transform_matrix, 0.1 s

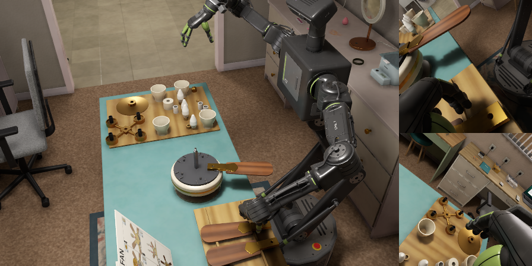R 406 -273 432, 0 0 -100, 100 0 0, 96, tips 15 -12 123, 21 106 124, 4 106 125, -13 107 122, -28 104 102. L 362 419 47, -7 1 -100, 7 100 0, 50, tips 15 -14 124, 24 -79 125, 7 -79 125, -10 -40 66, -21 -39 59. Base. Camera 722 1291 1220, -15 -76 -63, -98 22 -4
right matrix: 0.002 1.000 0.003 0.406 1.000 -0.002 -0.003 -0.273 -0.003 0.003 -1.000 0.432; gripper: 0.096; thumb: 0.015 -0.012 0.123; index: 0.021 0.106 0.124; middle: 0.004 0.106 0.125; ring: -0.013 0.107 0.122; little: -0.028 0.104 0.102
left matrix: -0.995 0.071 -0.072 0.362 0.070 0.997 0.009 0.419 0.072 0.004 -0.997 0.047; gripper: 0.050; thumb: 0.015 -0.014 0.124; index: 0.024 -0.079 0.125; middle: 0.007 -0.079 0.125; ring: -0.010 -0.040 0.066; little: -0.021 -0.039 0.059
base: 0.000 0.000 0.000

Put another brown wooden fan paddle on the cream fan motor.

left matrix: -0.995 0.071 -0.073 0.363 0.070 0.997 0.010 0.419 0.073 0.005 -0.997 0.035
